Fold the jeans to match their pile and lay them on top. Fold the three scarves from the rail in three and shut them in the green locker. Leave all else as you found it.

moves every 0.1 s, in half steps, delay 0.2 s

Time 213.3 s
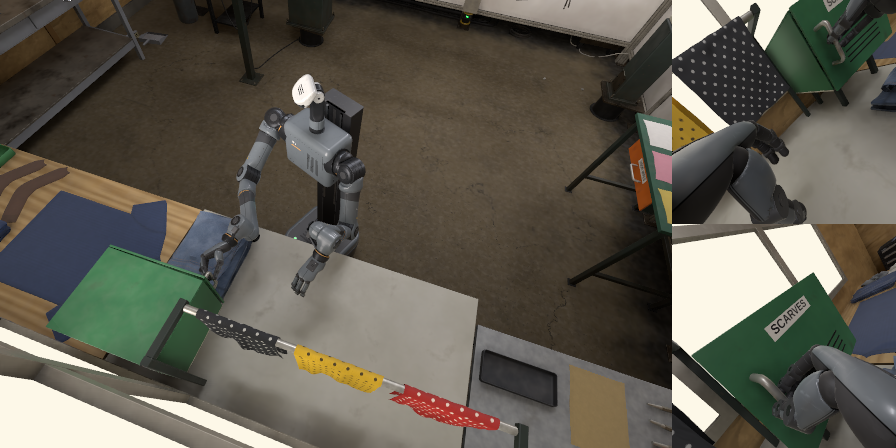C559 R396793365510525404401499489003t517537623i524555624m506557625r487556621e409810497 L481812367486597480555525580063t517493623i527414624m506414625r484414621e527840446

R503500511
R502500513499498497500
R501500515499498497500
R503500516499498497500
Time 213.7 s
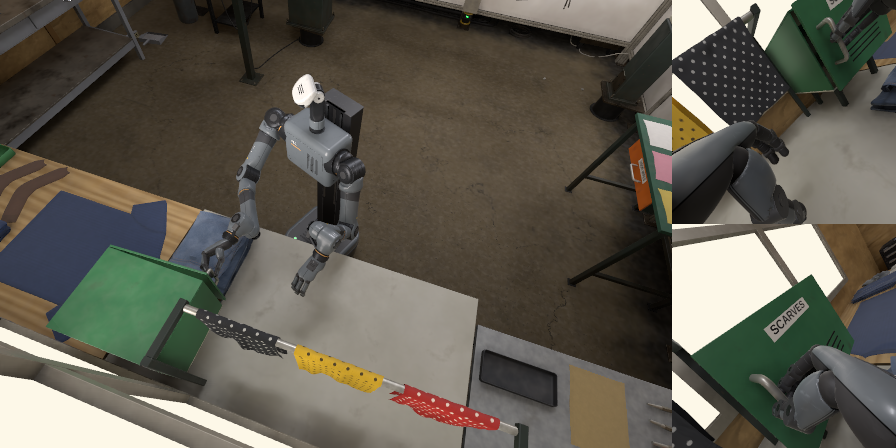C559 R397793367512525404401499488003t517537623i524555624m506557625r487556621e408813499 L481812367486597480555525580063t517493623i527414624m506414625r484414621e527840446

R502498520498496499500
R503498524498496499500
R501500530499496497500
R499500534499496497500
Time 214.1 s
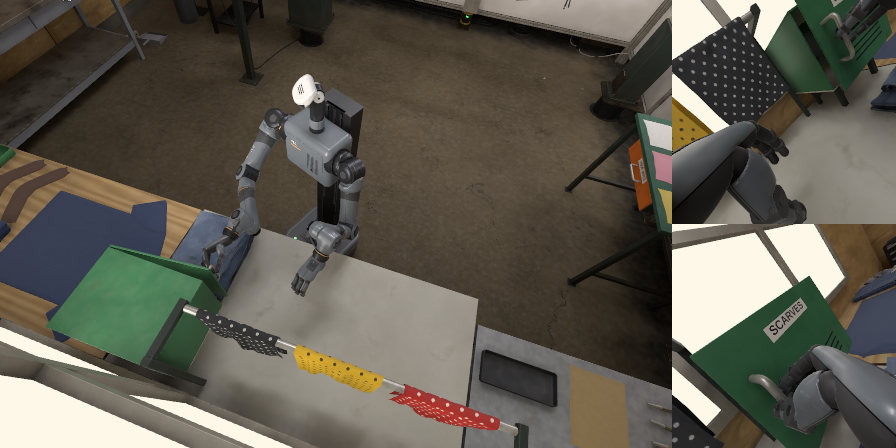C559 R397793371514525404401499485003t517537623i524554624m506557625r487556621e406815502 L481812367486597480555525580063t517493623i527414624m506414625r484414621e527840446

R498498537498494499500
R497498541498494499500
R496500543499494497500
R494500544499494497500
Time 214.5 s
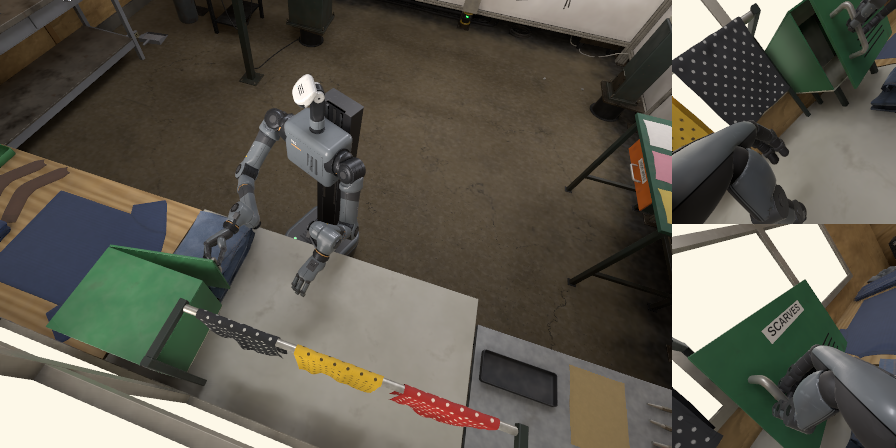C559 R398793379518525405402499481002t516536623i524554624m506557624r487556621e404819508 L481812367486597480555525580063t517493623i527414624m506414625r484414621e527840446

R494500544498494499500
R491500539500494500500
R491500533
R491500527499496497500
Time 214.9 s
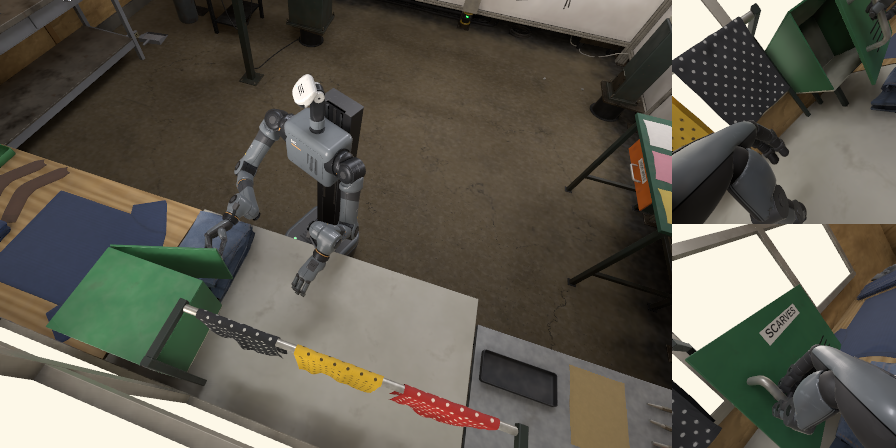C559 R397793388522525406403499477002t516537623i524553624m506556624r487556621e400824517 L481812367486597480555525580063t517493623i527414624m506414625r484414621e527840446

R494500519
hold
hold
hold
